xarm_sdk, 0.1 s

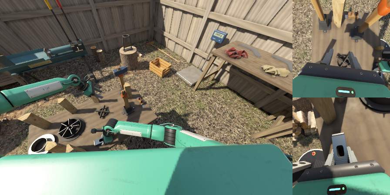R 318 311 17, -21 51 -83, 93 38 0, 38. L 616 332 195, 17 -47 -87, -94 -35 0, 52. Base. Camera 129 0 785, 60 -3 -80, -4 -100 0
right.set_servo_cartesian([318.0, 311.3, 16.7, -179.9, -33.7, 112.1])
right.set_gripper_position(290)
left.set_servo_cartesian([615.8, 332.1, 195.0, 179.9, -29.8, -69.4])
left.set_gripper_position(401)
base.move(0.0, 0.0, 0.0)

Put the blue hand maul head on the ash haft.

right.set_servo_cartesian([317.8, 311.1, 17.1, -179.9, -33.7, 112.1])
right.set_gripper_position(0)
left.set_servo_cartesian([615.9, 332.1, 195.0, 179.9, -29.8, -69.4])
